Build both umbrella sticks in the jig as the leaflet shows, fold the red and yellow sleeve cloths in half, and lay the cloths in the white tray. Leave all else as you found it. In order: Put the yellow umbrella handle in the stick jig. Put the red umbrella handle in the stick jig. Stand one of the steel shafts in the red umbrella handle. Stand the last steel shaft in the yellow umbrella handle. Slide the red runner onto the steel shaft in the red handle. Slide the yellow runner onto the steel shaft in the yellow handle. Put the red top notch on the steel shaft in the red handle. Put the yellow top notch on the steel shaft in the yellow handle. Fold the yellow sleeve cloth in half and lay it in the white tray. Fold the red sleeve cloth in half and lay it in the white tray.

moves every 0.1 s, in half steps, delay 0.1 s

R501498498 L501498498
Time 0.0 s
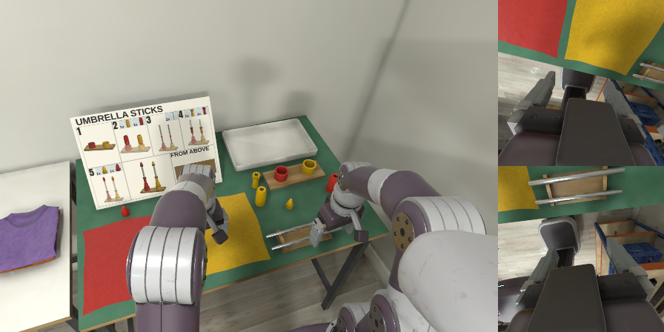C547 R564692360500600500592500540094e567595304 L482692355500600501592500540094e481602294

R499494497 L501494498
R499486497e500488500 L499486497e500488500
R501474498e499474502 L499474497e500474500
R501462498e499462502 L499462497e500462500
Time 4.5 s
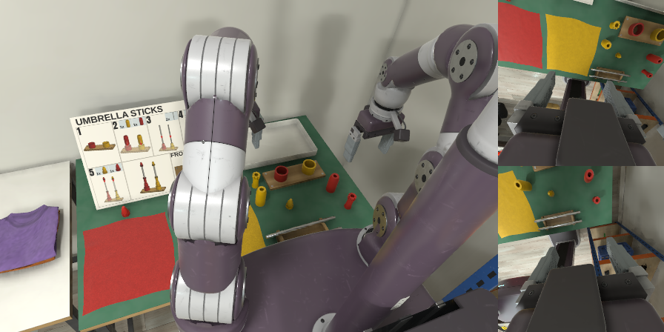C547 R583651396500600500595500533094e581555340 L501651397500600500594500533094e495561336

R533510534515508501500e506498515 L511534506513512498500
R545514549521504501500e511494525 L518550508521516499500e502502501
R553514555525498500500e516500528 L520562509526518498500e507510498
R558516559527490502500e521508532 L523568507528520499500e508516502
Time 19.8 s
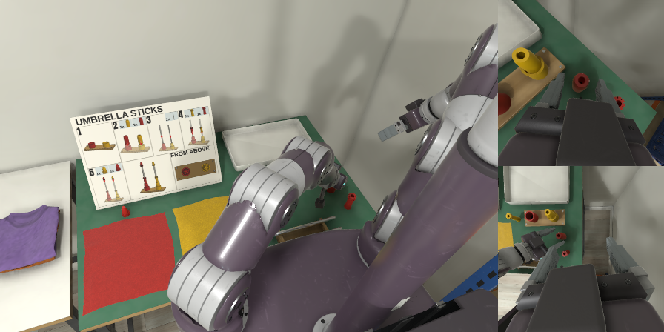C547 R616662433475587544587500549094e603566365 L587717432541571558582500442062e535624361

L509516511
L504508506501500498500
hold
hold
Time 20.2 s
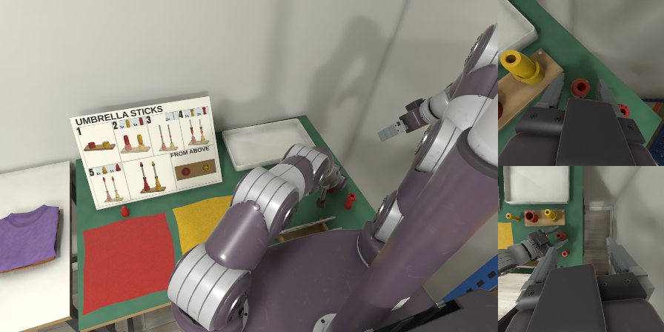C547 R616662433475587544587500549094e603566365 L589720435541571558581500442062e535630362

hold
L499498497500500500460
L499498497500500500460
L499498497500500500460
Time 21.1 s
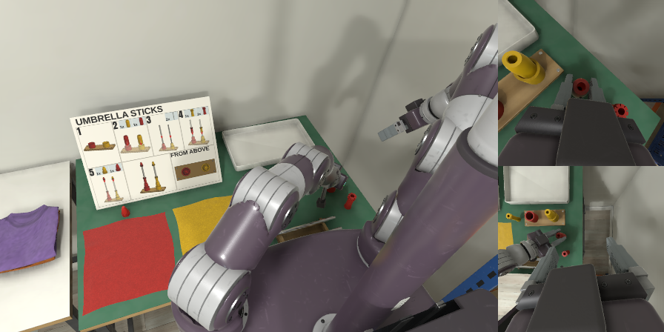C547 R616662433475587544587500549094e603566365 L589718435541571558582500442032e535628361

L450456511500492500500
L427462516500488500500
L409470521500484500500
L402474523500482500500
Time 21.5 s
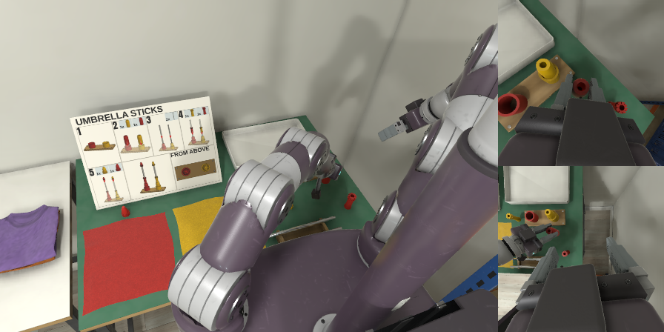C547 R616662433475587544587500549094e603566365 L579709437538570560585500447032e530618362

L400474522499482502500
L400474522499482502500
L403476521500482500500
L414484518500484500500
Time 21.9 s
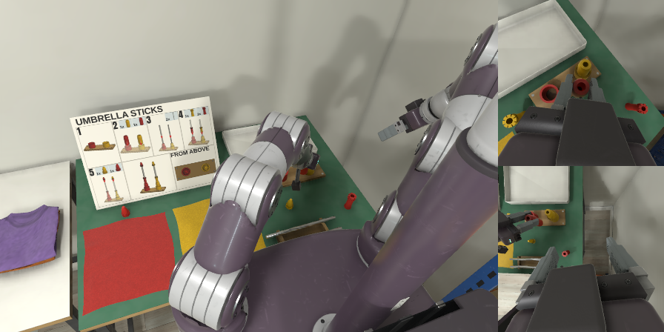C547 R616662433475587544587500549094e603566365 L559704442530571564591500458032e521610364

L430494515502486501500
L457510509
L480522502
L494516498499498502500
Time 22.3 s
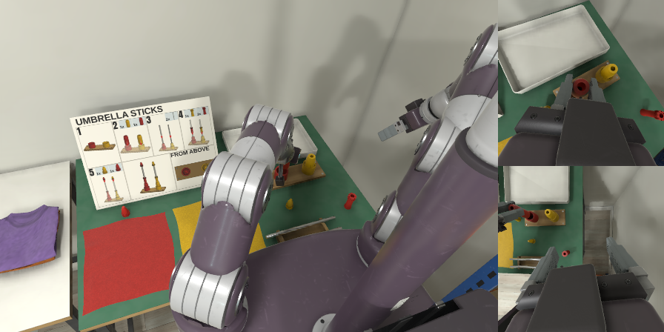C547 R616662433475587544587500549094e603566365 L544703446524570567594500466032e515609365

hold
L499498497500500500500
hold
hold
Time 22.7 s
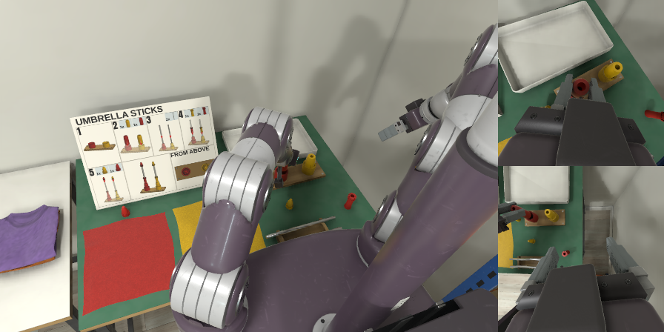C547 R616662433475587544587500549094e603566365 L544705446523571567594500467032e515611366

L497508497
L497518497
L497524497
L499526497
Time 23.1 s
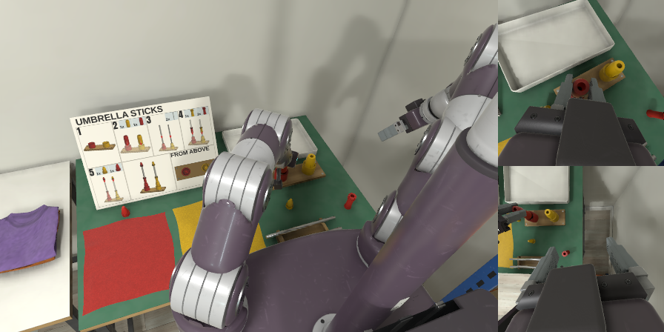C547 R616662433475587544587500549094e603566365 L544708446523571567594500467032e515612366

L499532497
L499534497
L499528497
L499520497
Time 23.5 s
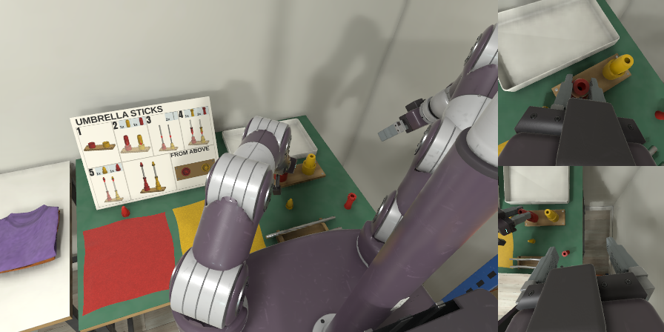C547 R616662433475587544587500549094e603566365 L544715446523571567594500467032e515618368

L499510497
hold
hold
hold
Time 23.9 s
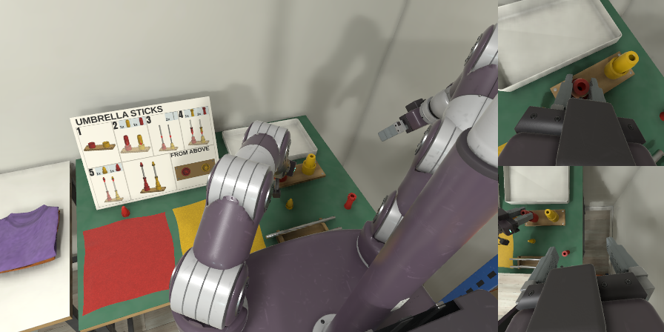C547 R616662433475586544587500549094e603566365 L544717446523570567594500467032e515621368

L497502495500500500522
hold
L499502497
hold
L497484491
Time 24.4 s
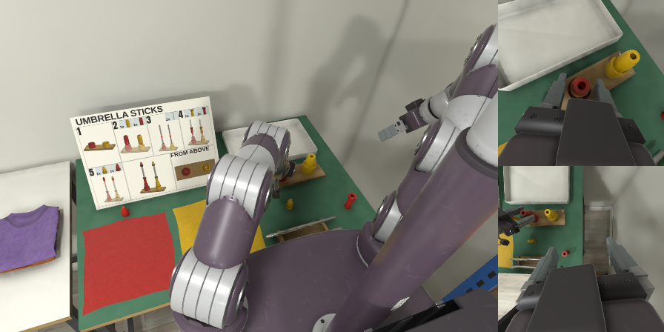C547 R616662433475587544587500549094e603566365 L543718446523570567594500467054e515621368

L491460476
L490450461499502502500
L493454449494508506500
L500472443487514515500
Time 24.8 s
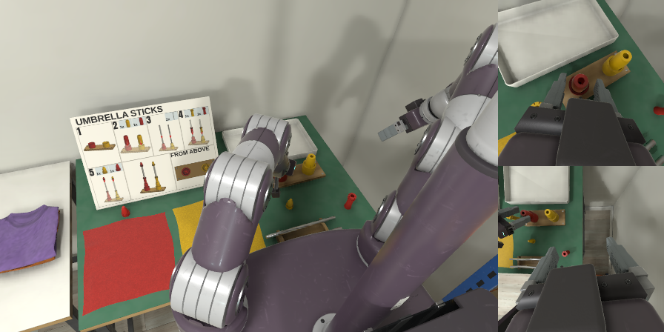C547 R616662433475587544587500549094e603566365 L542711441524570567594501466054e515613366

L506490443483520520500
L511504442480522521500
L511506442480524521500
L511506441480524521500
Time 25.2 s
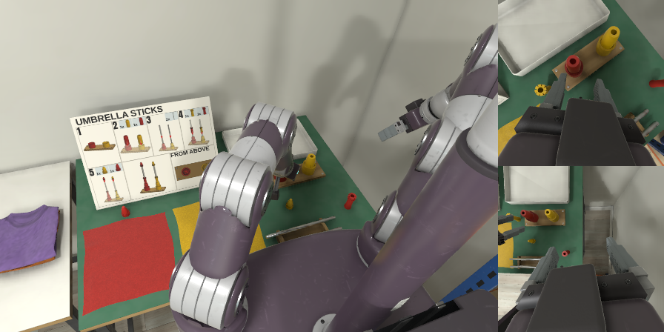C547 R616662433475587544587500549094e603566365 L543709430522580556588508454054e516604362

L511506441481526519500
L511508441479526518500
L511506441479526518500
L511506442479528518500
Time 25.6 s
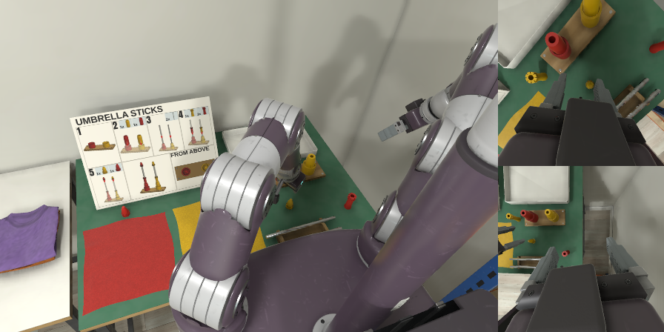C547 R616662433475587544587500549094e603566365 L545711417518590540577512437054e518601359

L511506442479528518500
L511506442480528517500
L509504442480528515500
L509504442480530515500
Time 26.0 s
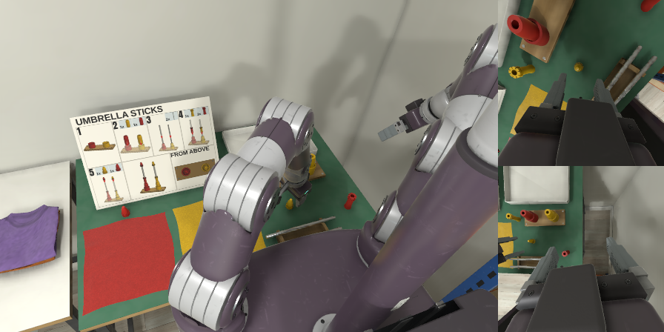C547 R616662433475587544587500549094e603566365 L548712406512596524561512422054e522599358

L508506444480528515500
L507508446480528515500
L508510450481528513500
L507516458484522510500
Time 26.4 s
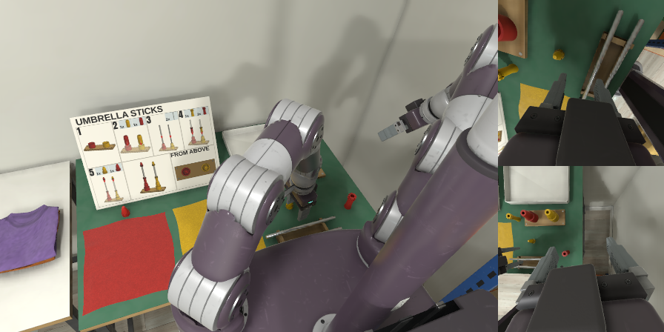C547 R616662433475587544587500549094e603566365 L549714394505600508542506410054e526599356

L502526473490512505500
L500524487495506503500
L499512496
L499502497
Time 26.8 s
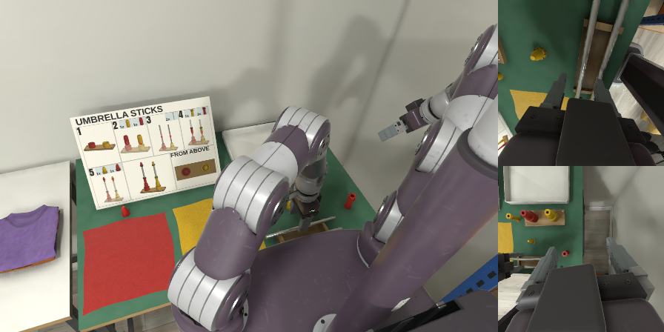C547 R616662433475587544587500549094e603566365 L551718388500600500532500405054e529603357

hold
hold
L495514496500498500480
L494532494
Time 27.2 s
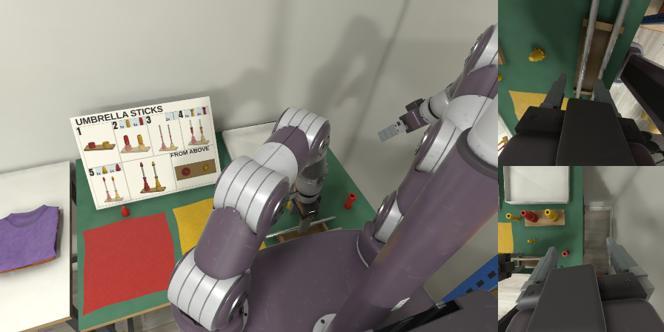C547 R616662433475587544587500549094e603566365 L550719388500600500531500405054e529603357

L494538494
L496536494
L497530495
L499524496
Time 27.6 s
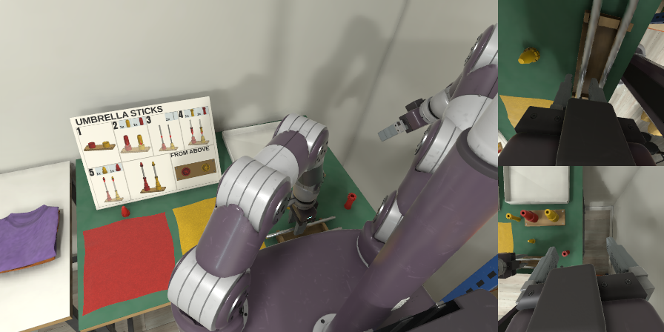C547 R616662433475587544587500549094e603566365 L549727388500600499532500405034e530609359

L499514497
hold
hold
hold
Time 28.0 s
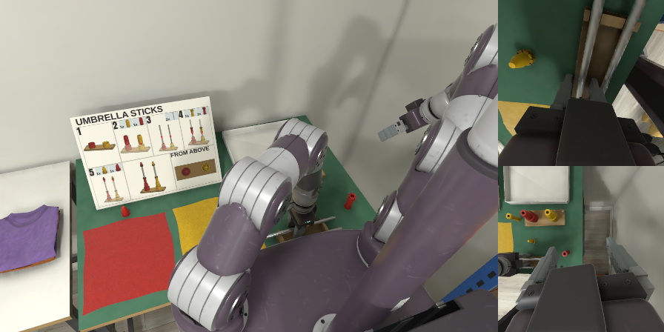C547 R616662433475587544587500549094e603566365 L549730388500600500532500405034e530612359

L499498497503500499466
hold
L499498497500500500500
hold
L500484500
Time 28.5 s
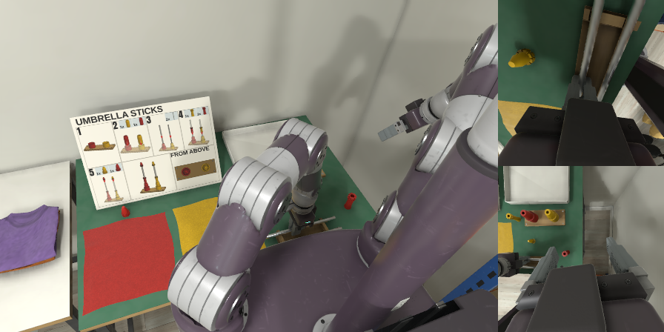C547 R616662433475587544587500549094e603566365 L549730387500600500532500405011e530612359

L500460500
L498444506505496497500
L497442516511492493500
L498448527516486489500
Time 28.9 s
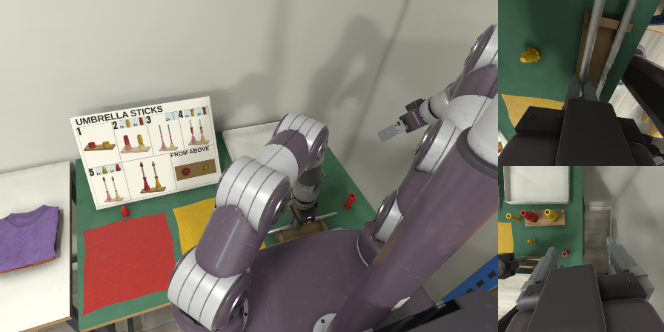C547 R616662433475587544587500549094e603566365 L549723388501600502533501406011e529606358

L497462535522482484500
L495470540526482483500
L496472543527482482500
L497474541527480482500
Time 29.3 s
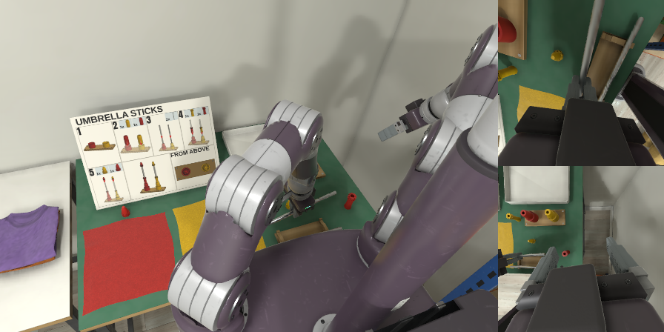C547 R616662433475587544587500549094e603566365 L549714396511598518545511411011e524598355

L497472541527480482500
L495472540526482479500
L493472542528482480500
L494472542528482480500
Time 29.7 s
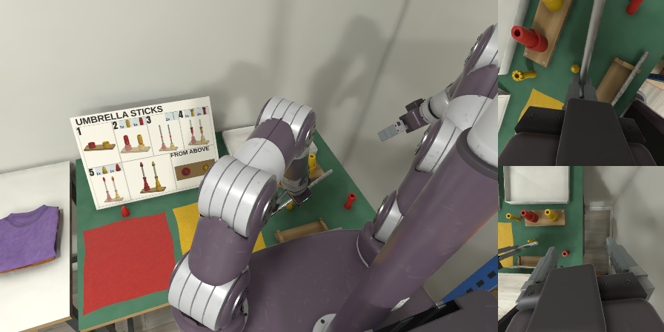C547 R616662433475587544587500549094e603566365 L549709405521590538559519422011e520596354

L494470542526484479500
L494468542526484479500
L493470540526484479500
L493470540526484477500
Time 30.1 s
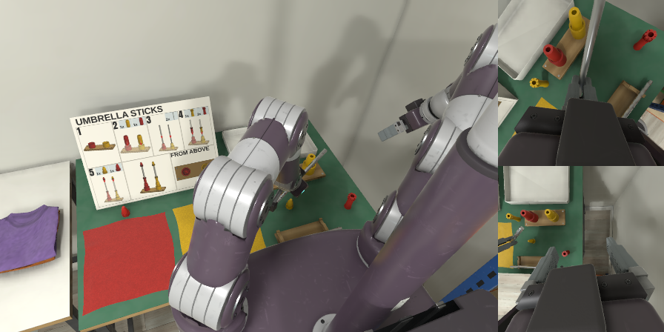C547 R616662433475587544587500549094e603566365 L548703415528577557572523434011e517596354

L494468542526486477500
L493468540528486478500
L493468540529486476500
L493468540527488475500
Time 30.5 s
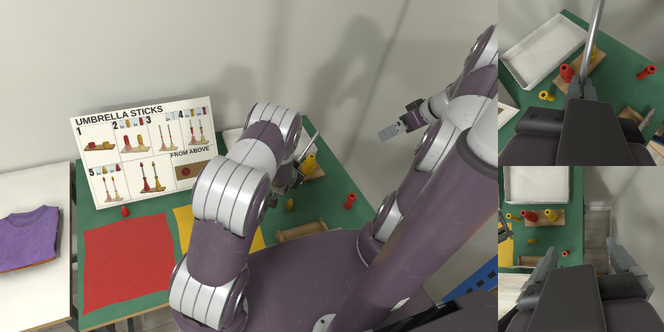C547 R616662433475587544587500549094e603566365 L547696424532559574582521447011e516599355

L493466540527490475500
L492466537527490475500
L492466537527490475500
L491466539527492475500
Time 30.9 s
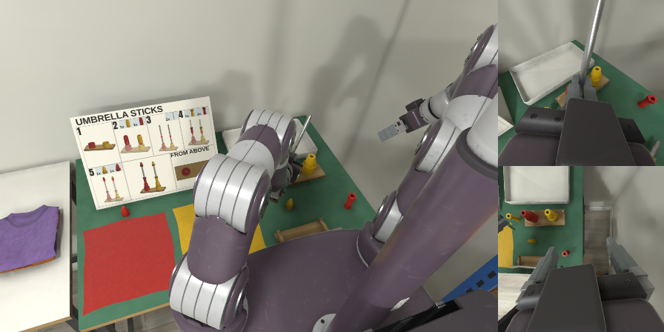C547 R616662433475587544587500549094e603566365 L546690433535537586589514458011e514605357

L491466539529492476500
L492468537529492476500
L493474534526494477500
L494490523521496482500
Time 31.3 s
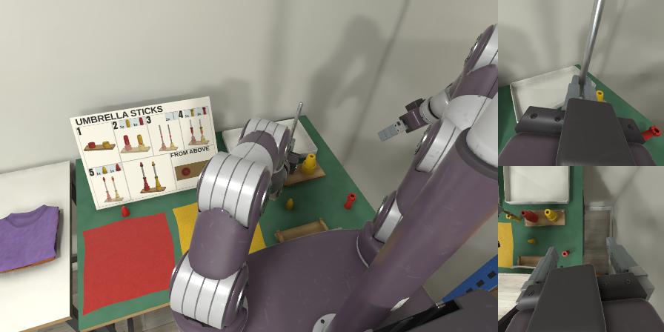C547 R616662433475587544587500549094e603566365 L544683442534512593594505465011e513613360

L496510511512498489500
L497518503
hold
L499502497500500500500
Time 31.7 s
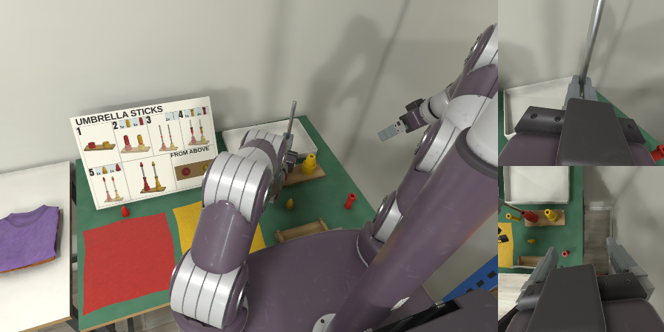C547 R616662433475587544587500549094e603566365 L543684446533500594594500467011e514622363

hold
hold
L499510496
L498520493
